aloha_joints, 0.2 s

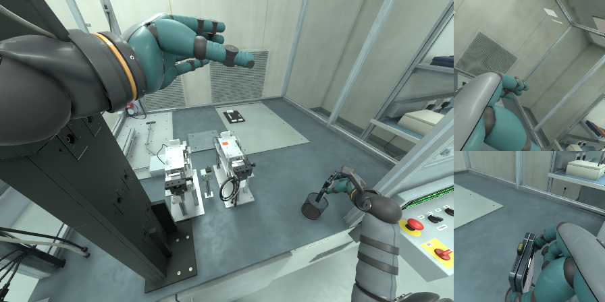R joints -6 18 51 119 22 -69 41, 372 -503 225, 59 6 -81, 34 -92 18, 41, tips 14 8 124, 15 83 125, 6 45 63, -10 43 56, -22 42 51. L joints 151 36 -114 122 20 -24 -163, 385 -103 665, 5 -99 -9, -98 -3 -21, 96, tips 15 12 123, 21 -106 124, 4 -106 125, -13 -107 122, -28 -104 102. Torso joints 751. Camera 135 -26 683, 74 -22 -63, -28 -96 0
[2.641, 0.621, -1.993, 2.124, 0.350, -0.412, -2.846, 1.00, 0.015, 0.012, 0.123, 0.021, -0.106, 0.124, 0.004, -0.106, 0.125, -0.013, -0.107, 0.122, -0.028, -0.104, 0.102, -0.111, 0.311, 0.884, 2.070, 0.378, -1.205, 0.712, 0.43, 0.014, 0.008, 0.124, 0.015, 0.083, 0.125, 0.006, 0.045, 0.063, -0.010, 0.043, 0.056, -0.022, 0.042, 0.051, 0.751]

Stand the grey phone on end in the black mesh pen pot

[2.640, 0.622, -1.993, 2.124, 0.350, -0.412, -2.846, 1.00, 0.015, 0.012, 0.123, 0.021, -0.106, 0.124, 0.004, -0.106, 0.125, -0.013, -0.107, 0.122, -0.028, -0.104, 0.102, -0.102, 0.295, 0.876, 2.063, 0.349, -1.197, 0.727, 0.27, 0.016, 0.036, 0.120, 0.017, 0.057, 0.121, 0.006, 0.045, 0.063, -0.011, 0.042, 0.056, -0.022, 0.041, 0.051, 0.751]
